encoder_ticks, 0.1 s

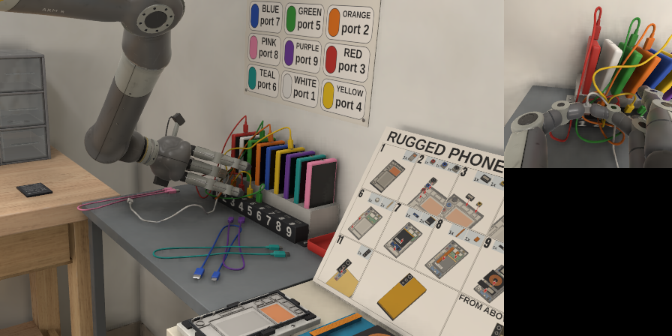R joints 26 89 42 95 44 -95 68, 770 -34 71, 83 -43 -37, -41 -90 14, 7, tips 0 -17 158, 30 95 176, 0 13 160, -30 95 176. Torso joints 926. Base. Camera -263 -810 473, 80 53 -29, 56 -83 4
2347,3062,2521,3134,2554,965,2822,7,0,-17,158,30,95,176,0,13,160,-30,95,176,926,0,0,2048

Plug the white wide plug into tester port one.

2341,3064,2519,3116,2550,980,2814,0,0,-5,151,30,94,176,0,-5,150,-30,95,176,926,0,0,2048
